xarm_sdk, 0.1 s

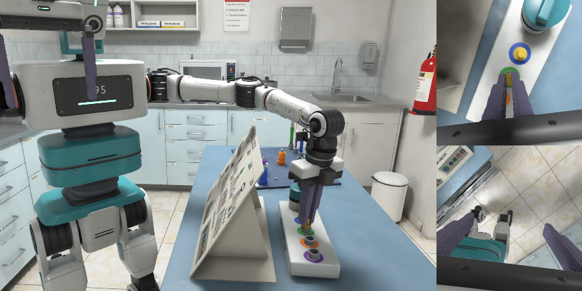R 345 -140 405, 0 0 -100, 0 -100 0, 128. L 584 359 78, -12 3 -99, 21 98 0, 11. Base. Camera 1002 -264 495, -75 59 -30, 62 79 1
right.set_servo_cartesian([344.6, -140.4, 404.8, -180.0, 0.0, 0.0])
right.set_gripper_position(850)
left.set_servo_cartesian([584.0, 359.3, 77.5, 179.9, -7.0, 167.8])
left.set_gripper_position(70)
base.move(0.0, 0.0, 0.0)

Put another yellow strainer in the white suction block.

right.set_servo_cartesian([344.7, -140.4, 404.8, -180.0, 0.0, 0.0])
left.set_servo_cartesian([584.1, 359.3, 71.0, 179.9, -7.0, 167.8])
left.set_gripper_position(0)
base.move(-0.1, 0.0, 0.0)
